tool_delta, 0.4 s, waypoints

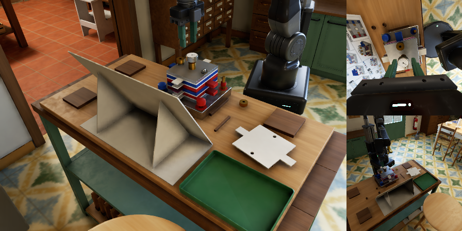R 26 405 911, 0 100 0, 74 0 68, 39. Base. Camera 645, -4 62 78, 100 6 0

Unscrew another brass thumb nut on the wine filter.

R530488549499500530500 B500500500
